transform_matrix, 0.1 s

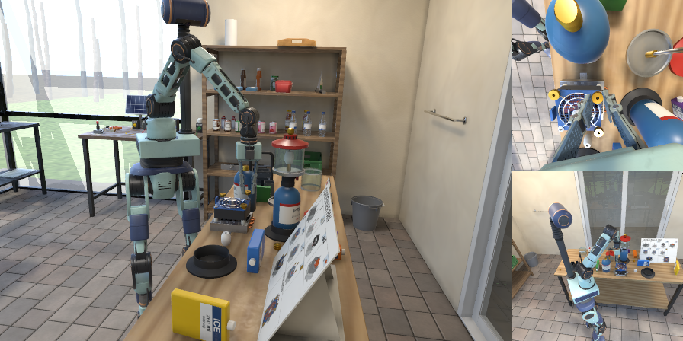R 462 269 136, 0 0 -100, 24 97 0, 24. Base. Camera 1715 -202 573, -90 36 -26, 37 93 3
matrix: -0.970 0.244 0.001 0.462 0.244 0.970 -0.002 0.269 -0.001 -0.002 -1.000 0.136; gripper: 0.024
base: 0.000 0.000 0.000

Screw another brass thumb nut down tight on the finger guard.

matrix: -0.970 0.245 0.001 0.463 0.245 0.970 -0.002 0.270 -0.001 -0.001 -1.000 0.135; gripper: 0.018
